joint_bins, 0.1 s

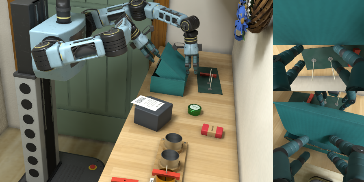R joints 106 -6 -90 97 -119 85 -1, 443 166 133, 67 19 -72, 29 -96 1, 37, tips 19 -26 131, 19 28 131, -19 26 131, -19 -26 131. L joints 110 20 -114 58 -70 78 122, 634 165 90, 17 0 -99, 2 100 0, 56, tips 19 36 131, 19 -36 131, -19 -36 131, -19 36 131. Torso joints 584. Base. Camera 673 -1438 785, -17 87 -47, 98 21 5

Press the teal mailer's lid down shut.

128 128 128 128 128 128 128 90 128 128 128 128 128 128 128 128 128 128 128 128 131 130 129 131 130 133 129 130 128 128 128 128 128 128 128 128 128 128 128 128 128 128 128 128
